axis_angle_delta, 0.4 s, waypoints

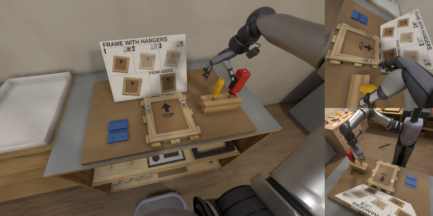R 483 -318 244, -23 -16 -96, 60 75 -27, 81, tips 12 -11 103, 18 86 105, 4 89 106, -10 90 102. Base. Head -12 52. Camera 124 -18 579, 60 -13 -79, -21 -98 0

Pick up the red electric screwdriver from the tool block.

position: 1.8 -8.6 3.7; rotation: 0.01 -0.30 -0.95 39.3; thumb: 0.0 0.0 0.0; index: 0.0 0.3 -0.2; middle: 0.0 0.1 0.0; ring: 0.0 0.0 0.0
base: 0.0 0.0 0.0
